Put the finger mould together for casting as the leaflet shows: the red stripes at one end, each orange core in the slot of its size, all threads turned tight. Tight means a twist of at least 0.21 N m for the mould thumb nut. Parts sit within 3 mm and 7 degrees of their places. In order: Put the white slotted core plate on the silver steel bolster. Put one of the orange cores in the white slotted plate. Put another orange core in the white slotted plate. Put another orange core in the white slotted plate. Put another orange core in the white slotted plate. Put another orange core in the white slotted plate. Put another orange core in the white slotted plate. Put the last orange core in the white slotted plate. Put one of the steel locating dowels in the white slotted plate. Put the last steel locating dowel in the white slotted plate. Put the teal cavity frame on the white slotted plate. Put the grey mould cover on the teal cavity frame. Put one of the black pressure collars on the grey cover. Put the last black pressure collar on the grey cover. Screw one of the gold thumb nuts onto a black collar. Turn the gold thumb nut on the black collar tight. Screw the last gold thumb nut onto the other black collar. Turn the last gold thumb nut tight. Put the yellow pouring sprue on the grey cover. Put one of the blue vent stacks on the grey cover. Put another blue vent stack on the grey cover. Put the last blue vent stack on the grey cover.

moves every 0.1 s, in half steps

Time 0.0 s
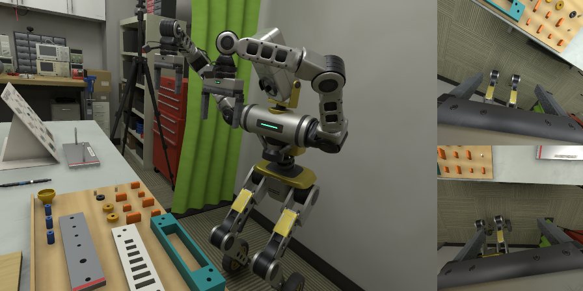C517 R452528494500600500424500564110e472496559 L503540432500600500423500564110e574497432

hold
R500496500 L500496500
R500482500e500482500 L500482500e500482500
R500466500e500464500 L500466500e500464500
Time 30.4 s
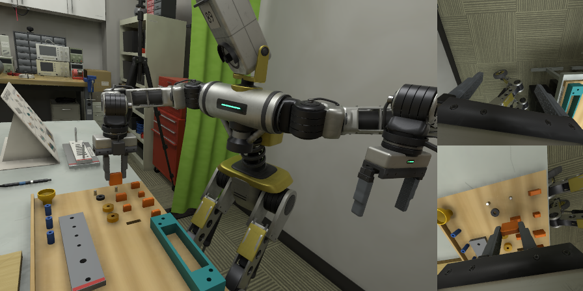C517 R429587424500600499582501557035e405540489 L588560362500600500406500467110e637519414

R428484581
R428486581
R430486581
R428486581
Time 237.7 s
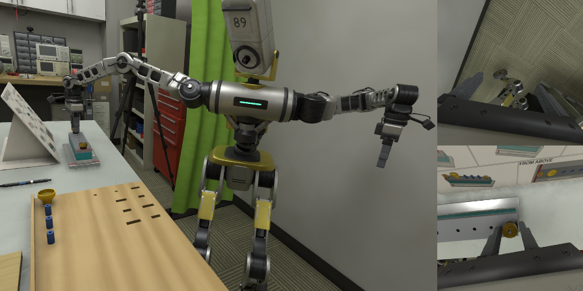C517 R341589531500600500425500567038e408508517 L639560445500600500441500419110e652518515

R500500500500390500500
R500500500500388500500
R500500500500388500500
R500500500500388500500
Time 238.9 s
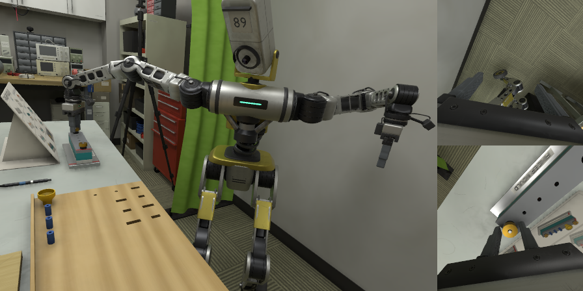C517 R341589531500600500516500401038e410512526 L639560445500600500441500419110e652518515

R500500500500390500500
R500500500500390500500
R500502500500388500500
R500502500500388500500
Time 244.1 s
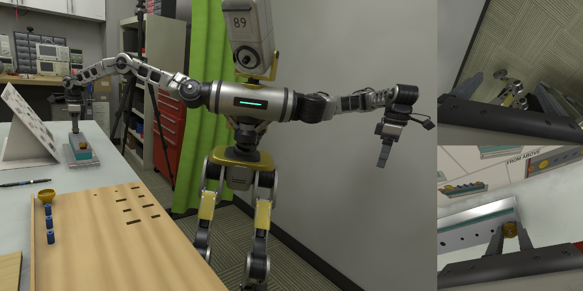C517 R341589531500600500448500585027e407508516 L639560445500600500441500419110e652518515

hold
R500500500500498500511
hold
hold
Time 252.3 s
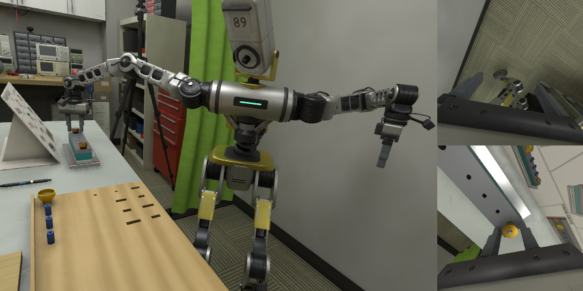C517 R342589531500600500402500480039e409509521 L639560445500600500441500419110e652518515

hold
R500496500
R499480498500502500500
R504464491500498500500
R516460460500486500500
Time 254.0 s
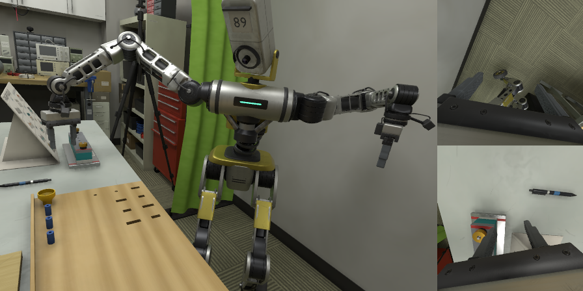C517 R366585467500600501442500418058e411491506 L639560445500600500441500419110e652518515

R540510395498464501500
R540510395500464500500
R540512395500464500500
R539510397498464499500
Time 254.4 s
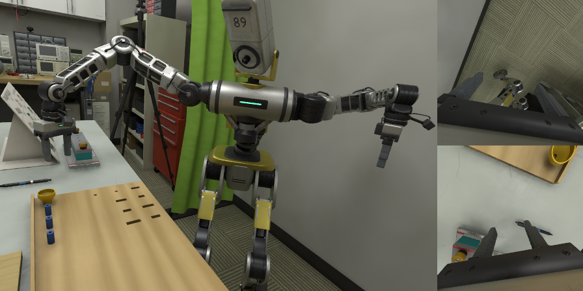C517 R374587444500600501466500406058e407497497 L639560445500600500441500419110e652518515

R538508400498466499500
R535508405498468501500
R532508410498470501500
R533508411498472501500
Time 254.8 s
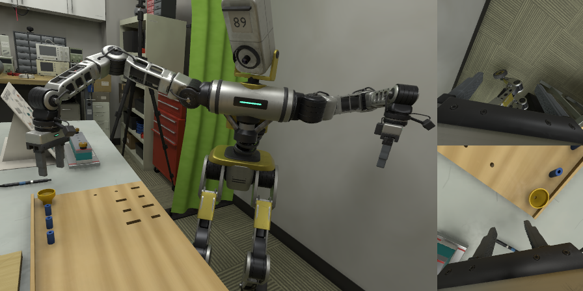C517 R382590424500600500490500401058e405506486 L639560445500600500441500419110e652518515

R535510411498472501500
R530514423498474501500
R521518444498480499500
R512514469498490499500
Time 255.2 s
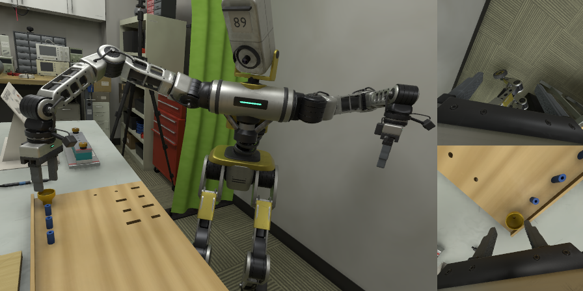C517 R387593409500600500508500400058e408506470 L639560445500600500441500419110e652518515

R504506486
hold
hold
hold
hold
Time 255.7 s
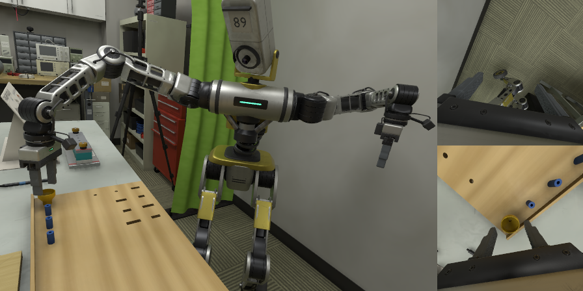C517 R388594407500600499509499400058e408506469 L639560445500600500441500419110e652518515

R502508499
R502518499502500501500
R502524499
R499522498
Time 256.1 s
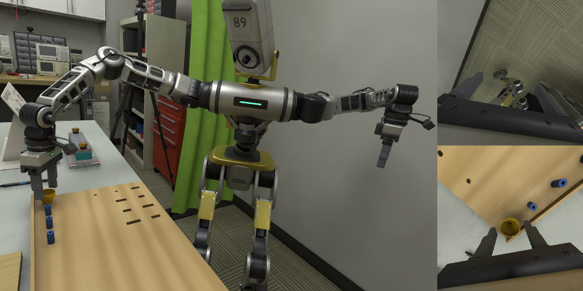C517 R388597407500600501509501400058e409507467 L639560445500600500441500419110e652518515

R500514500
R500508500
hold
hold
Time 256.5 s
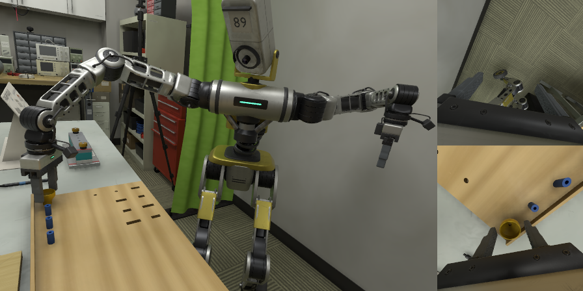C517 R388599407500600500509500400058e409508466 L639560445500600500441500419110e652518515

hold
R500500500500500500472
hold
hold
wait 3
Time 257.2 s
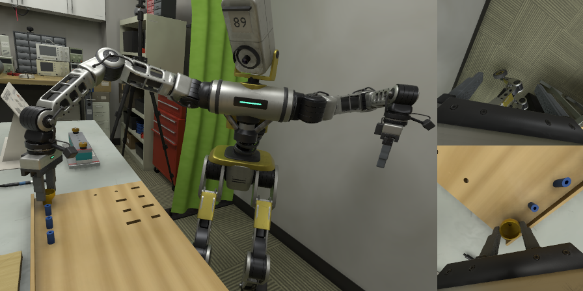C517 R388599407500600500509501400041e409508466 L639560445500600500441500419110e652518515

R500482500
R497464505500498500500
R493450527500492500500
R486446552500484500500
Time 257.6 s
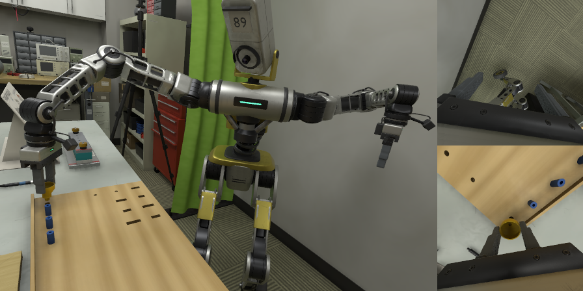C517 R388594408499600500510500401041e408505471 L639560445500600500441500419110e652518515

R485456563499480498500e476506588
R483470565500480500500e476528588
R483480563502480499500e485524577
R485484563502480499500e497498561
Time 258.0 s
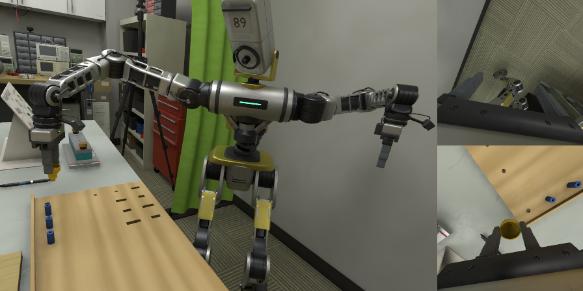C517 R384585423500600499526499403041e404509489 L639560445500600500441500419110e652518515

R485484565502480499500e507472552
R484486567502480501500
R479484579502476499500
R475482595500472500500
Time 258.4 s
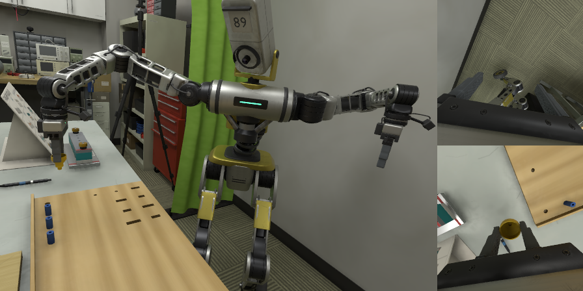C517 R381582437500600500541500409041e406502500 L639560445500600500441500419110e652518515

R473478601500470500500
R476478603502470499500
R476480603502468499500
R474480603502468499500
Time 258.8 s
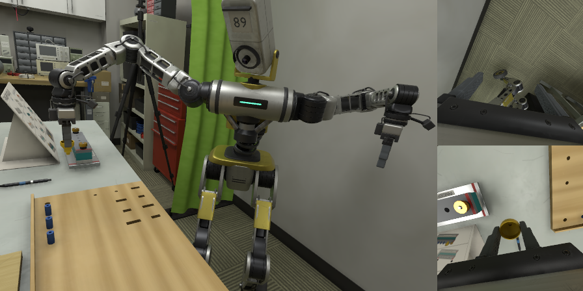C517 R375577459500600499560500420041e413492513 L639560445500600500441500419110e652518515

R473480601502468499500
R473480601502470499500
R475484599500470500500
R476490597500470500500
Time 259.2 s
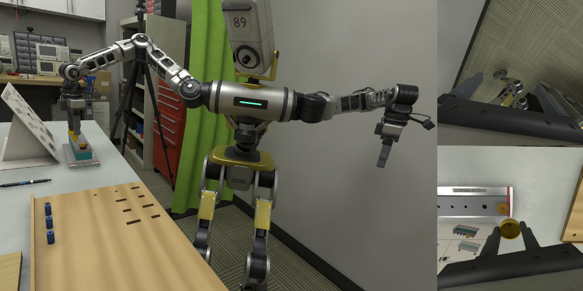C517 R370573480500600499577500436041e419490525 L639560445500600500441500419110e652518515

R479508585500472500500
R482528574502476501500
R485536550502484501500
R492536523
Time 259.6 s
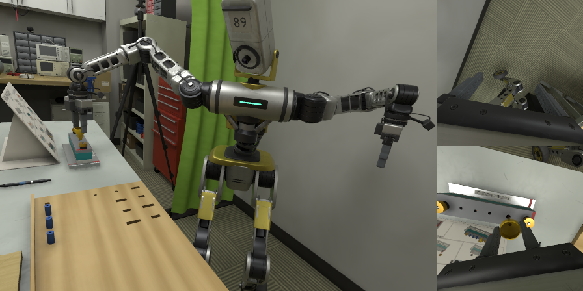C517 R366578496500600500586500450041e422493531 L639560445500600500441500419110e652518515

R497524505500498500500
hold
R500500500
hold
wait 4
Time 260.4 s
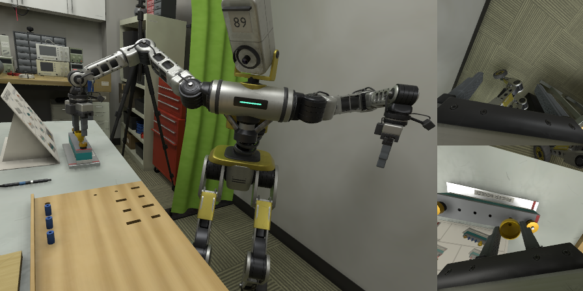C517 R366581497500600500587500450041e421494531 L639560445500600500441500419110e652518515

R500504500
R500508500
R502512499
R502512499
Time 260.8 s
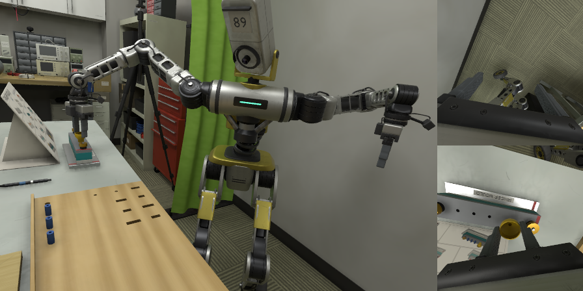C517 R366582497500600500587500450041e420494531 L639560445500600500441500419110e652518515

R500512500
R500512500
R500512500
R500510500
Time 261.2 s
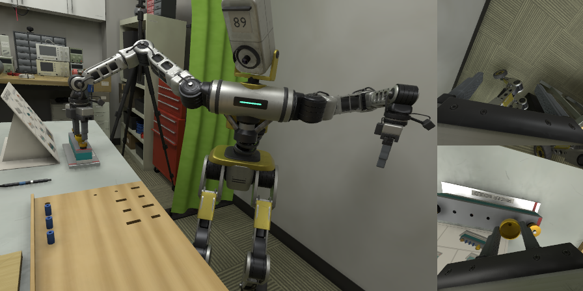C517 R366585496500600500587500450041e420495531 L639560445500600500441500419110e652518515

hold
hold
R500502500500500500511
hold
hold
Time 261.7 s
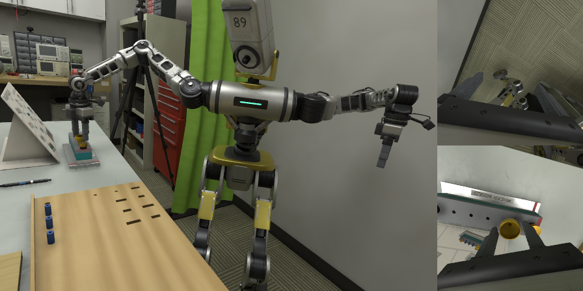C517 R366585496500600500587500450052e419495531 L639560445500600500441500419110e652518515

hold
hold
R500486500
R501468496
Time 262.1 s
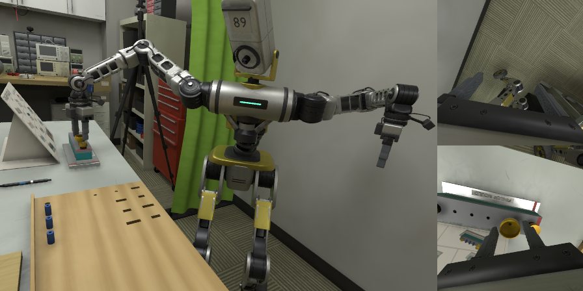C517 R366583496500600500587500450052e420495531 L639560445500600500441500419110e652518515

R511460468500496500500e506490498
R522468431500490500478
R529486406502488499500
R533502397502488499500
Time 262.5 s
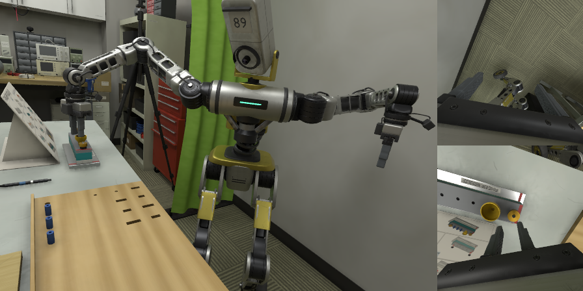C517 R371578481500600501590500456030e419493528 L639560445500600500441500419110e652518515

R533514392500488500500
R531518393498486501500
R531518393498486499500
R533518392499488498500e461544451
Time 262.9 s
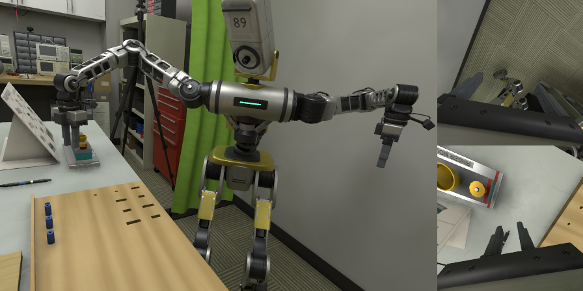C517 R378581458500600500594500465030e412497517 L639560445500600500441500419110e652518515

R534520394500488500500
R534520394498486501500
R531518393498486501500
R531518393500486500500
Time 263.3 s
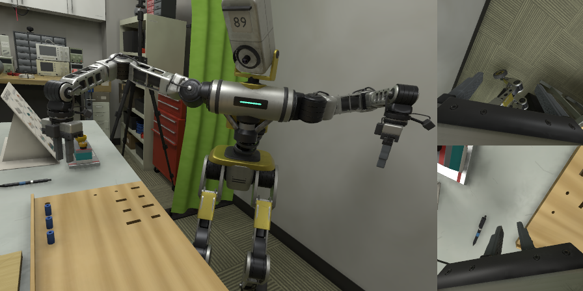C517 R384585436500600500597500475030e404511505 L639560445500600500441500419110e652518515

R532520395500488500500
R531520397498488501500
R531518397498488501500e515636402
R533518397500488500500
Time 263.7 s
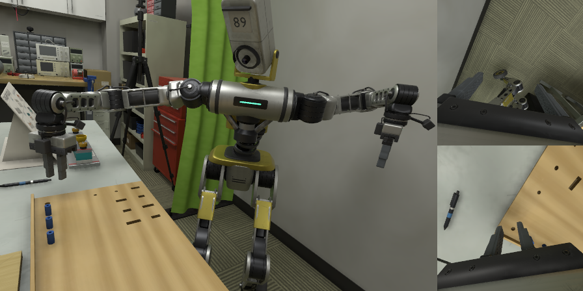C517 R391589414501600500599499483030e402541488 L639560445500600500441500419110e652518515

R533518399501488502500
R531522406501488502500
R524522426499490502500
R515522452498494501500
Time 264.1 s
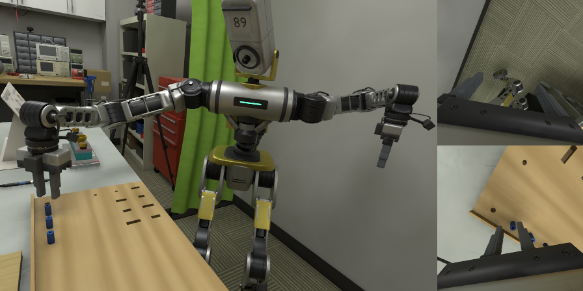C517 R397594396500600501600500490030e410551467 L639560445500600500441500419110e652518515

R505516476498496501500
R501506489
hold
R500500500
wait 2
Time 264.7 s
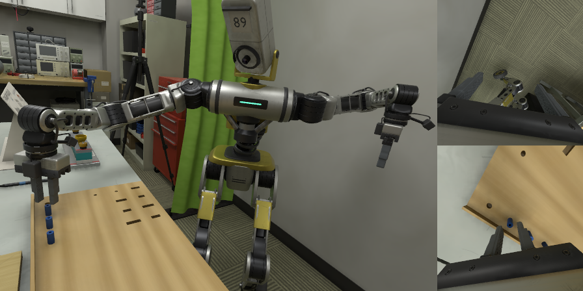C517 R397595394500600500600500492030e411551464 L639560445500600500441500419110e652518515

R499512502
R499526502
R501532502
R500528500
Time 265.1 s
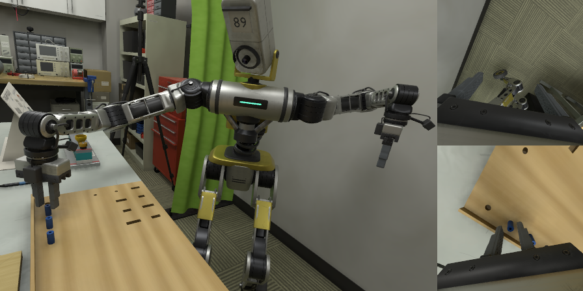C517 R397599394500600500600500492030e412553465 L639560445500600500441500419110e652518515

R500518500
R500510500
hold
hold
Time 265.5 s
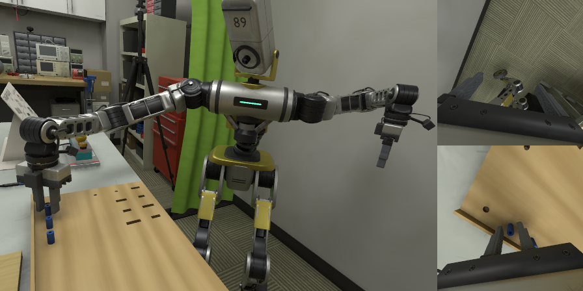C517 R397602395500600500600500492030e412554465 L639560445500600500441500419110e652518515

R499500498500500500470
hold
hold
hold
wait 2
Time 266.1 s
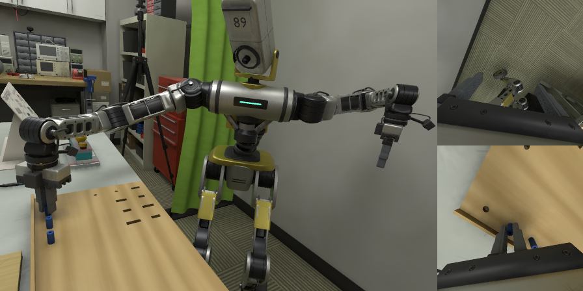C517 R397602394500600500600500492013e412554465 L639560445500600500441500419110e652518515

R501480502
R498462507
R488446531500494500500
R480444560502490499500
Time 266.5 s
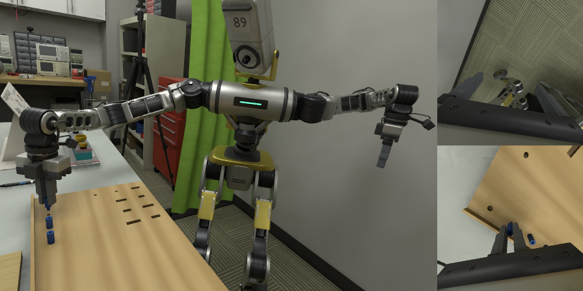C517 R396595397500600500600500493013e410551467 L639560445500600500441500419110e652518515

R471452586500486500500
R466464597499482498500
R464472604501482498500
R464476604502482499500
